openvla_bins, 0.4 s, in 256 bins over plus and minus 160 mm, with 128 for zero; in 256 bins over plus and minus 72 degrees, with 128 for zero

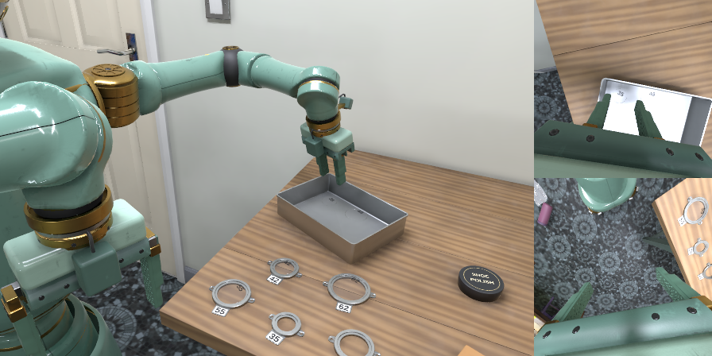R -172 150 433, 0 88 48, 74 -32 60, 110. L 144 -9 922, 22 77 60, 59 39 -71, 42. Camera 510, 0 -88 -48

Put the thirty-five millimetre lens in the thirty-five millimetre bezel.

128 128 128 128 128 128 255 130 127 133 128 127 128 98
